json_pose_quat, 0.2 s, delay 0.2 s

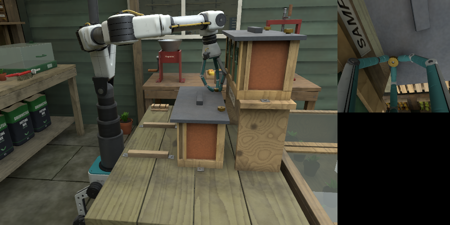R 635 -290 207, 18 4 -98, -66 75 -9, 23, tips 0 -19 200, 15 9 199, -15 9 200. Base. Camera 525 -1364 500, -10 93 -36, 100 9 -2
{"arm": {"position": [0.635, -0.290, 0.207], "rotation": [0.092, -0.355, 0.930, -0.015], "gripper": 0.023, "thumb": [0.000, -0.019, 0.200], "index": [0.015, 0.009, 0.199], "middle": [-0.015, 0.009, 0.200]}, "base": [0.000, 0.000, 0.000]}

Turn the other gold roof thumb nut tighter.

{"arm": {"position": [0.635, -0.290, 0.205], "rotation": [0.092, -0.353, 0.931, -0.015], "gripper": 0.033, "thumb": [0.000, 0.016, 0.185], "index": [-0.023, -0.013, 0.178], "middle": [0.024, -0.014, 0.178]}}
